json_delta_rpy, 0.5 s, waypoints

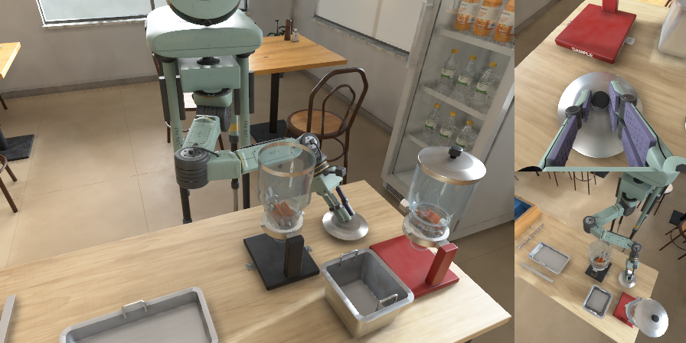R 657 343 821, 62 39 -68, 53 -85 -1, 25. Camera 1397 -135 1554, -80 20 -57, 24 97 1

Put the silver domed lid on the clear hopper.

{"arm": {"position": {"x": 1.8, "y": -35.8, "z": 193.9}, "rotation": {"roll": 0.2, "pitch": 0.2, "yaw": -5.2}, "grip": 0.01}}
